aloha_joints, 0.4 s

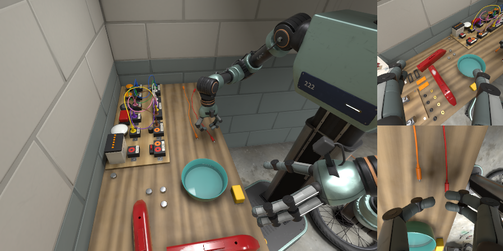R joints -16 42 124 48 -101 -147, 321 -322 73, -6 11 -99, -99 15 7, 16, tips 0 -17 130, 12 16 130, -12 16 131. L joints 22 4 136 40 -109 60, 499 119 362, 56 -56 -61, -79 -57 -21, 126, tips 0 75 145, 12 -74 147, -12 -74 147. Torso joints 781. Base. Camera 741 214 710, -37 -64 -67, -88 48 2
[0.387, 0.077, 2.371, 0.707, -1.898, 1.054, 1.00, 0.000, 0.075, 0.145, 0.012, -0.074, 0.147, -0.012, -0.074, 0.147, -0.275, 0.727, 2.167, 0.834, -1.759, -2.572, 0.13, 0.000, -0.017, 0.130, 0.012, 0.016, 0.130, -0.012, 0.016, 0.131, 0.781, 0.000, 0.000, 0.000]

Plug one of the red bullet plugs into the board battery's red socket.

[0.387, 0.077, 2.372, 0.706, -1.898, 1.054, 1.00, 0.000, 0.075, 0.145, 0.012, -0.074, 0.147, -0.012, -0.074, 0.147, -0.292, 0.742, 2.182, 0.842, -1.748, -2.558, 0.13, 0.000, -0.018, 0.130, 0.012, 0.016, 0.130, -0.012, 0.016, 0.130, 0.781, 0.000, 0.000, 0.000]
